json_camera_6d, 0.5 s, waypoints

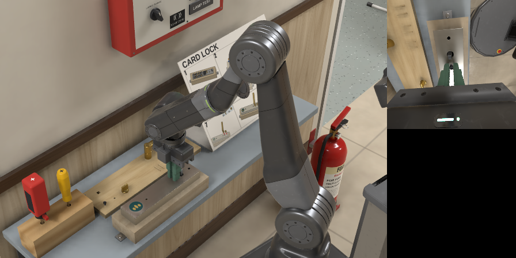R -54 126 1614, 0 78 63, 73 43 -53, 8. Base. Camera 1204, 1 -78 -63
{"arm": {"position": [-0.054, 0.126, 1.614], "rotation": [0.680, -0.461, 0.571, 0.734, 0.430, -0.526], "gripper": 0.008}, "base": [0.000, 0.000, 0.000]}

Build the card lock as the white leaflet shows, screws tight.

{"arm": {"position": [-0.055, 0.131, 1.618], "rotation": [0.679, -0.461, 0.571, 0.734, 0.430, -0.526], "gripper": 0.023}, "base": [0.000, 0.000, 0.000]}
